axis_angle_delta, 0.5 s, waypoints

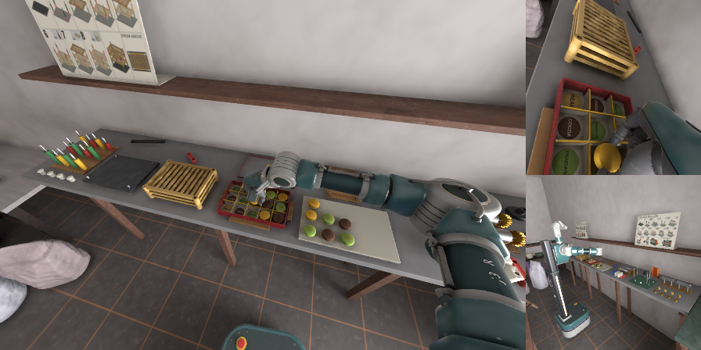R 499 94 40, 0 -1 -100, 56 83 -1, 17, tips 15 24 124, 16 68 125, 6 44 66, -10 41 58, -21 41 53. Base. Head 9 46. Camera 134 10 542, 69 10 -72, 15 -99 0

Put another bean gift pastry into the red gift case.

position: 0.0 0.0 0.0; gripper: 2.2; thumb: 0.0 -0.4 0.0; index: 0.0 0.3 0.0; middle: 0.0 0.0 0.0; ring: 0.0 0.0 0.0; little: 0.1 0.0 0.0
